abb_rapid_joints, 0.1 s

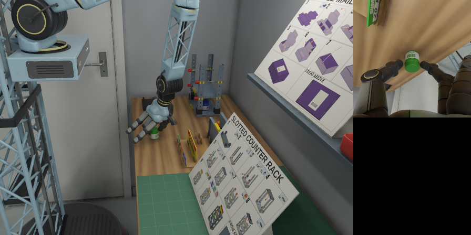R joints 11 62 13 127 59 8 87, 443 103 845, -19 32 -93, -87 -50 0, 43, tips 0 -35 175, 30 124 157, 0 31 177, -30 122 160. Torso joints 715. Base. Camera 349 -1068 1509, 15 88 -45, 99 -15 3
MoveAbsJ [10.9,61.7,12.8,127.4,58.6,7.9,87.3], vmax, fine, tool0;
g_MoveTo 43.3;
Set_thumb [0.0,-35.4,175.3];
Set_index [30.3,124.2,157.5];
Set_middle [0.0,31.1,177.4];
Set_ring [-30.3,121.9,159.6];
Set_torso [715.2];
Set_base [0.0,0.0,0.0];

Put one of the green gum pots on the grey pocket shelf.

MoveAbsJ [11.6,62.3,13.5,127.2,58.7,7.0,86.9], vmax, fine, tool0;
g_MoveTo 46.8;
Set_thumb [0.0,-36.2,176.4];
Set_index [30.3,124.4,156.5];
Set_middle [0.0,34.0,178.2];
Set_ring [-30.3,124.8,155.8];
Set_base [0.2,0.0,0.0];
